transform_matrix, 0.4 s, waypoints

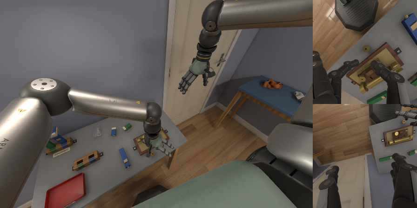R 501 -379 349, 0 0 -100, 0 100 0, 126, tips 0 -75 145, 23 74 147, 0 74 147, -23 74 147. L 366 -96 86, 0 0 -100, 60 80 0, 28, tips 0 24 145, 23 -103 129, 0 -22 146, -23 -103 129. Base. Camera 130 -30 686, 66 -23 -71, -34 -94 0
right matrix: -1.000 0.000 -0.002 0.501 0.000 1.000 0.001 -0.379 0.002 0.001 -1.000 0.349; gripper: 0.126; thumb: 0.000 -0.075 0.145; index: 0.023 0.074 0.147; middle: 0.000 0.074 0.147; ring: -0.023 0.074 0.147
left matrix: -0.801 0.599 -0.004 0.366 0.599 0.801 -0.002 -0.096 0.002 -0.004 -1.000 0.086; gripper: 0.028; thumb: 0.000 0.024 0.145; index: 0.023 -0.103 0.129; middle: 0.000 -0.022 0.146; ring: -0.023 -0.103 0.129
base: 0.000 0.000 0.000

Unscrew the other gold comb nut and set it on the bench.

right matrix: -1.000 0.001 -0.002 0.502 0.001 1.000 0.002 -0.379 0.002 0.002 -1.000 0.350
left matrix: -0.317 0.948 -0.007 0.396 0.948 0.317 0.002 -0.119 0.005 -0.006 -1.000 0.088; gripper: 0.029; middle: 0.000 -0.023 0.146; ring: -0.023 -0.102 0.129
